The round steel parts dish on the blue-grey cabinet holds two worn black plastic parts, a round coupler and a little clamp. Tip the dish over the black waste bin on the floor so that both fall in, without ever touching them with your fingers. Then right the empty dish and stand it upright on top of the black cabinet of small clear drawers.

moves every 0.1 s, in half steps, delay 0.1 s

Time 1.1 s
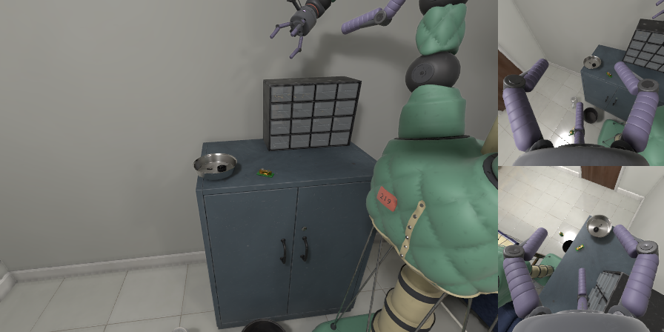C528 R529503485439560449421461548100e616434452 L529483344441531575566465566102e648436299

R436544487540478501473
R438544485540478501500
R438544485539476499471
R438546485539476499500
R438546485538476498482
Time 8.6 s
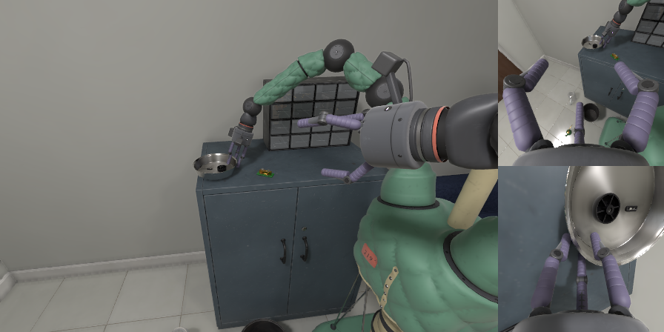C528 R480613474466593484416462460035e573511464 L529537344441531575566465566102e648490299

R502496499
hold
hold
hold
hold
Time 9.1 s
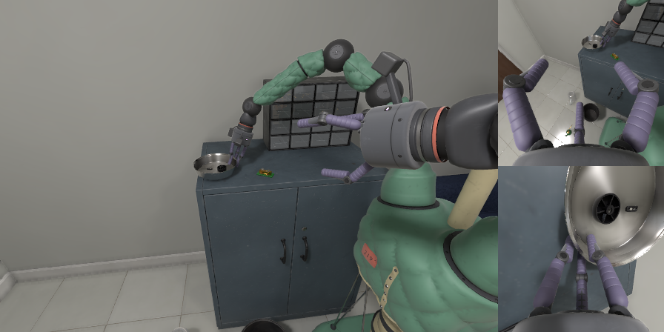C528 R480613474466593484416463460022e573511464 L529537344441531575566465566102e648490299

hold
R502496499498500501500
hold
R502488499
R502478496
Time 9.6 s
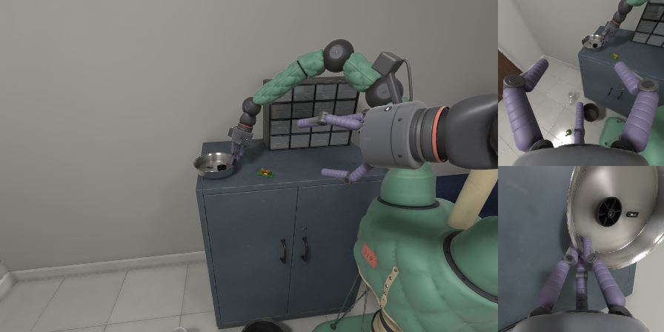C528 R480613474467593485416464460008e572511464 L529537344441531575566465566102e648490299

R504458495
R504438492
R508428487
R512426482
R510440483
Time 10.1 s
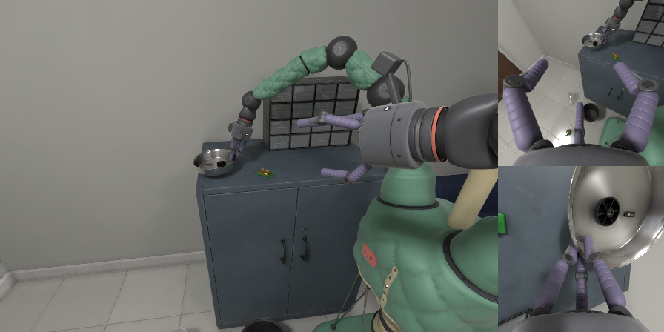C528 R480606473468593485416464460013e575508462 L529537344441531575566465566102e648490299

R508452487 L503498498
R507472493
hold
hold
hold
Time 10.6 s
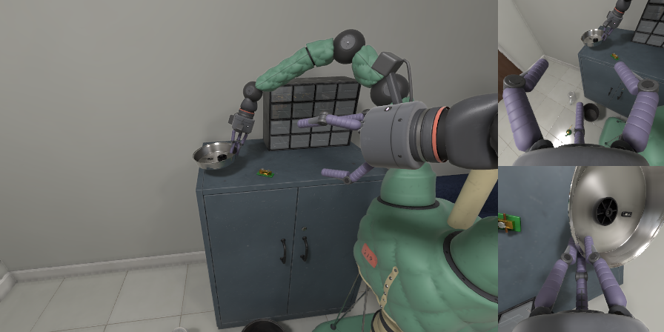C528 R482598471468593484416464460013e579505460 L529537344441531575566465566102e648490299

R500492497498500504500
hold
hold
R503494498499500506500
hold
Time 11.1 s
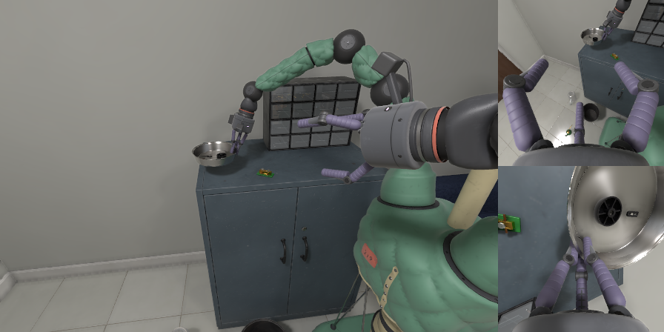C528 R482598471467593484416464460008e579505460 L529537344441531575566465566102e648490299

hold
hold
hold
R506490488
R510488476
R518484450
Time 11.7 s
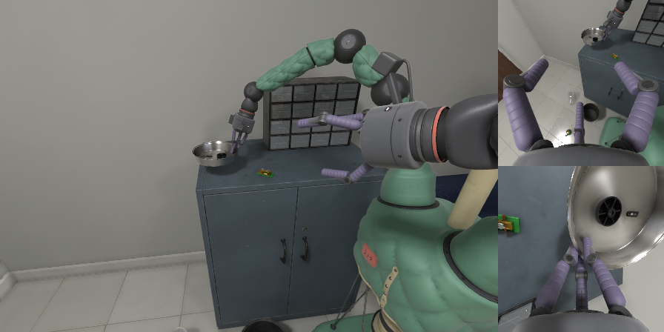C528 R482598471466593484416463460008e579504460 L529537344441531575566465566102e648490299

R526480427
R535476398
R544474380497498502500
R547476366496496501500
R547482363496494501500
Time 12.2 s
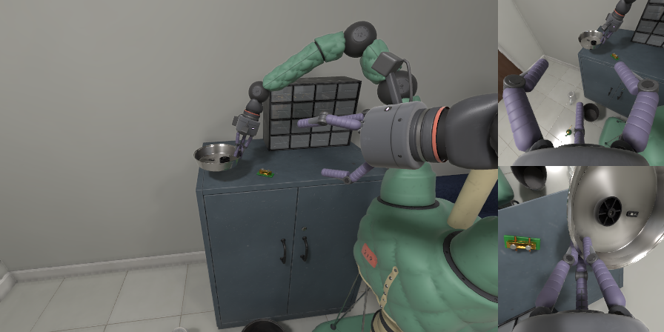C528 R487596455466593485416463460008e585499455 L529537344441531575566465566102e648490299

R546492361497490500500
R546502361498486501500
R543520364498478501500
R539538369497474500500
R531566382497470500500
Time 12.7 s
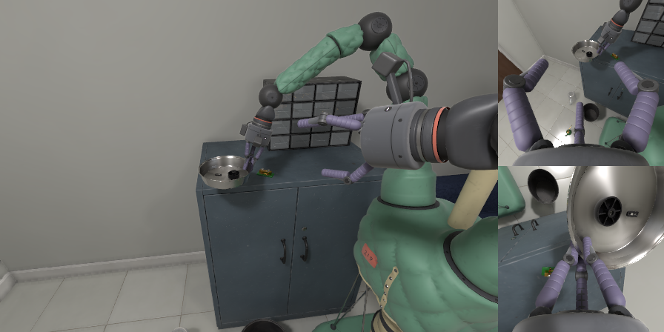C528 R497596427468593482419464454008e591495449 L529537344441531575566465566102e648490299

R523588398497470500500
R515610421497470500500
R505622442498472501500
R496632461501472502500
R491636477504472502500
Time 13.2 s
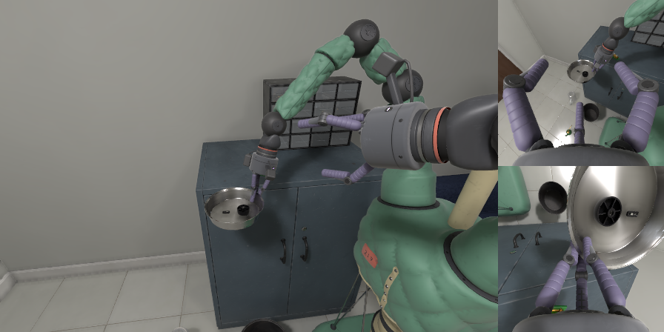C528 R501615406475594475430465438008e578501444 L529537344441531575566465566102e648490299

R487640489510470500500
R483638500513470501500
R480640510520468500500
R479636515524468503500e412602480
R480630520531468505500
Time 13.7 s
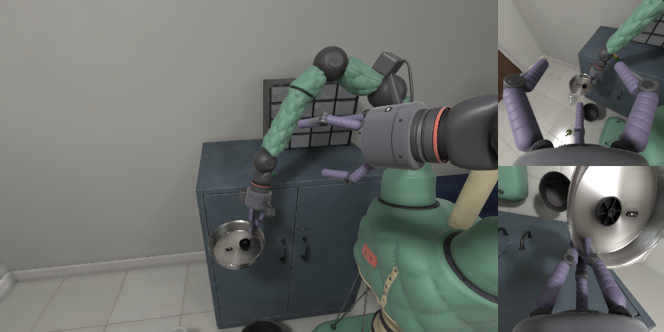C528 R498645403482596479444472422008e558518440 L529537344441531575566465566102e648490299

R482620523533468506500
R483612524536468509500
R486608525536468509500
R487608524537470510500
R490608524538470512500
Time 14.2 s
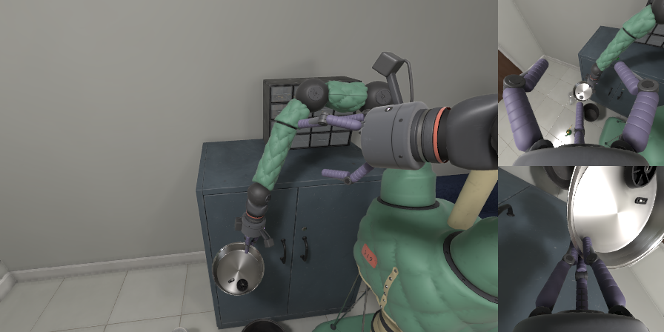C528 R494671407482598500465493407008e546539433 L529537344441531575566465566102e649491299

R496608525537470513500
R499608526536468516500
R504608526534468517500
R509610526534470517500e504624475
R519614526534472520500
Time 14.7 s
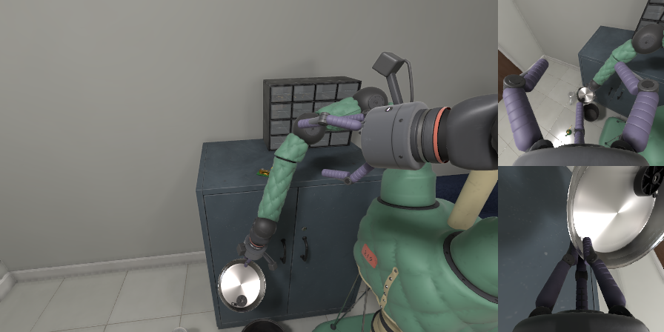C528 R492695412471593522485518403008e545563425 L529537344441531575566465566102e648491299

R523614525532476521500
R528606522530482521500
R530588518524488517500
R524562513518494512500
R520540510511498509500
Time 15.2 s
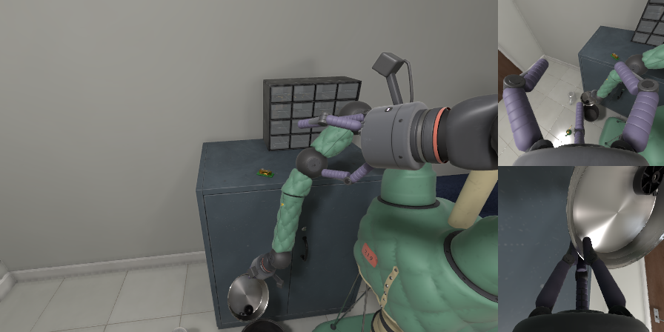C528 R496718416455581537496540408008e549589420 L529537344441531575566465566102e648490299

R510518507
hold
hold
hold
hold
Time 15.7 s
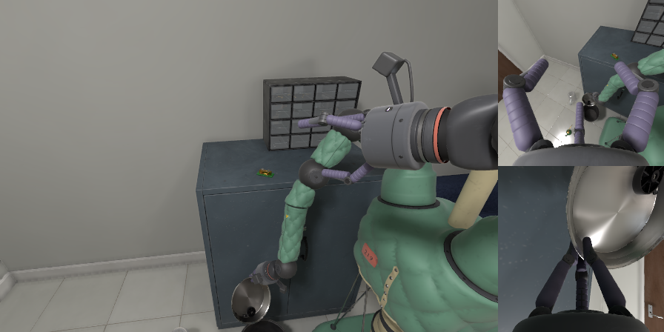C528 R498724418452577541496545411008e551597418 L529537344441531575566465566102e648490299

hold
R500496500500500500500
R498496501
hold
hold
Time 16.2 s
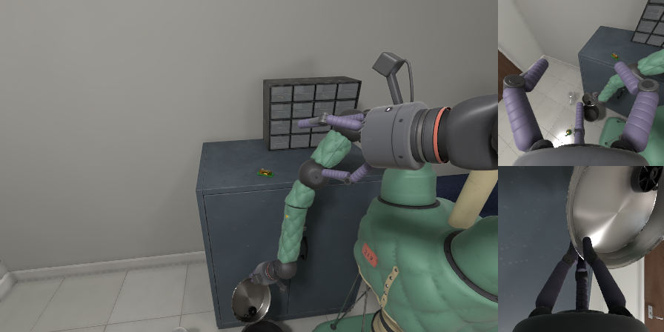C528 R498725418452577541496545411008e551597418 L529537344441531575566465566102e648490299

hold
R505490497502500503500
R509484491507500507500
R513476481517500513500
R519468469526500519500
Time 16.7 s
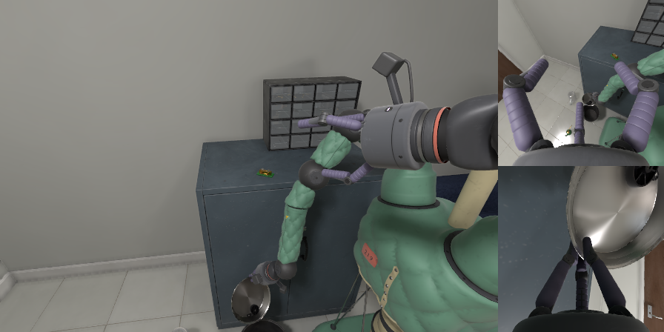C528 R498724418451576543495547412008e551597418 L529537344441531575566465566102e648490299

R524464461532500524500
R530466456536500526500
R532468455537500528500
R532472452539498526500
R533476450539498526500
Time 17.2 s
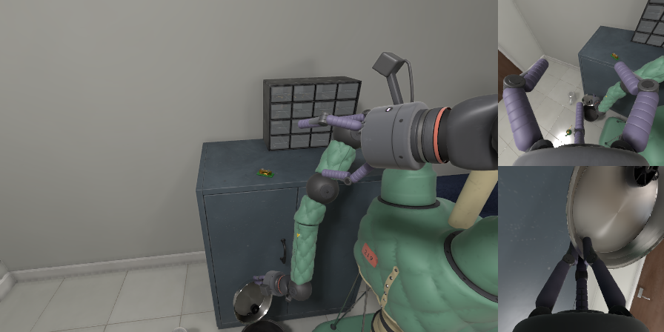C528 R503718410441556558486564425008e556604405 L529537344441531575566465566102e648490299

R534480448537498525500
R534484448536500526500
R534488448536500526500
R534494448536500526500
R532498452534500523500e552596448
